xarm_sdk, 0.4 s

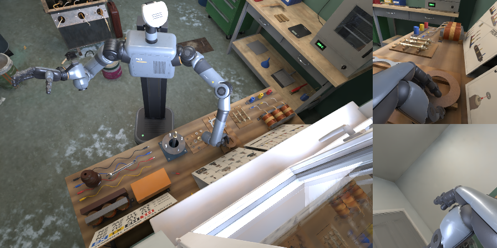R 452 -461 629, 98 -8 17, -15 -89 43, 96, tips 17 -13 122, 29 106 123, 6 107 125, -18 107 121. L 456 550 24, 36 55 -76, 85 -53 2, 7, tips 17 -29 123, 25 -60 125, 6 -44 70, -13 -40 62. Base. Camera 987 66 1344, -46 13 -88, 4 99 12
right.set_servo_cartesian([452.5, -461.5, 629.4, 68.2, -62.3, 104.8])
right.set_gripper_position(850)
right.move_thumb(16.8, -12.7, 121.9)
right.move_index(29.1, 106.0, 123.5)
right.move_middle(5.6, 107.0, 124.6)
right.move_ring(-18.0, 106.8, 121.1)
left.set_servo_cartesian([455.6, 549.8, 24.4, 178.2, -40.7, 59.4])
left.set_gripper_position(62)
left.move_thumb(16.6, -28.6, 123.4)
left.move_index(24.7, -60.2, 125.0)
left.move_middle(5.6, -43.9, 70.0)
left.move_ring(-13.2, -40.1, 61.7)
base.move(0.0, 0.0, 0.0)

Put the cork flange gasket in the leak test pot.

right.set_servo_cartesian([452.7, -461.2, 629.4, 68.3, -62.2, 104.7])
left.set_servo_cartesian([455.2, 550.4, 43.7, 178.2, -40.8, 59.4])
left.set_gripper_position(0)
left.move_thumb(17.6, -32.7, 122.4)
left.move_index(24.7, -56.2, 124.0)
left.move_middle(5.6, -43.9, 67.0)
left.move_ring(-13.2, -41.0, 59.7)
